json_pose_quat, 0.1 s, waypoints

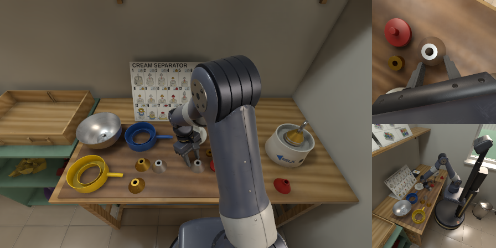R 399 126 29, -24 -23 -94, -71 71 1, 44. Base. Head 0 48. Camera 20 155 680, 67 0 -74, 0 -100 0
{"arm": {"position": [0.399, 0.126, 0.029], "rotation": [0.157, 0.379, -0.910, 0.062], "gripper": 0.044}, "base": [0.000, 0.000, 0.000], "head": [0.003, 0.837]}

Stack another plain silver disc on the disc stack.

{"arm": {"position": [0.379, 0.116, 0.029], "rotation": [0.155, 0.377, -0.911, 0.061]}, "head": [0.004, 0.837]}
